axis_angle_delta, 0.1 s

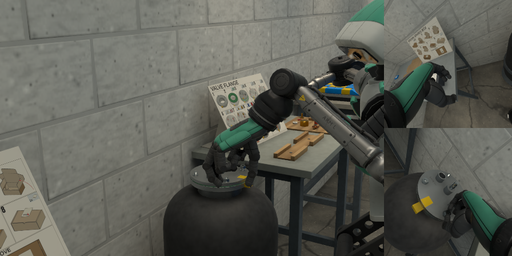R 469 -202 34, 0 0 -100, 97 26 0, 4, tips 17 35 106, 18 63 108, 7 44 74, -10 40 66, -22 39 59. L 339 399 231, 0 -1 -100, -99 -17 1, 44, tips 15 -17 125, 24 -76 125, 6 -77 125, -10 -40 66, -22 -39 60. Base. Camera 113 1223 567, 34 -90 -26, -94 -35 -3

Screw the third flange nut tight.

right position: 0.0 0.0 0.0; rotation: 0.00 0.02 -1.00 0.5; gripper: 0.0; thumb: 0.1 0.2 -0.1; index: 0.1 -0.5 -0.2; middle: 0.0 0.0 -0.2; ring: 0.0 0.0 -0.3; little: 0.1 0.0 -0.3
left position: 0.0 0.0 0.0; gripper: 4.4; thumb: 0.0 0.0 0.0; ring: 0.0 0.0 0.0; little: 0.0 0.0 -0.1
base: 0.0 0.0 0.0
